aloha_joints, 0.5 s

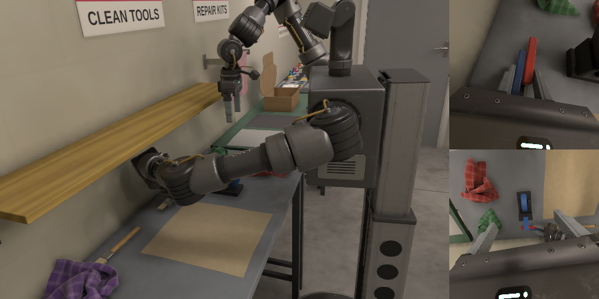R joints 153 6 -123 119 -37 44 -154, 383 -58 312, 0 0 -100, 0 100 0, 110. L joints 72 12 -81 59 -55 23 -141, 603 -34 22, -10 -76 -64, -99 13 0, 34. Torso joints 734. Base. Camera 116 1007 637, 26 -89 -38, -97 -25 -8
[1.257, 0.217, -1.407, 1.035, -0.964, 0.394, -2.466, 0.31, 2.668, 0.102, -2.144, 2.071, -0.643, 0.769, -2.693, 1.00, 0.734, 0.000, 0.000, 0.000]

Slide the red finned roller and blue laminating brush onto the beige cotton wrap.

[1.262, 0.365, -1.386, 1.171, -0.997, 0.407, -2.469, 0.25, 2.668, 0.102, -2.145, 2.072, -0.643, 0.768, -2.693, 1.00, 0.734, 0.000, 0.000, 0.000]
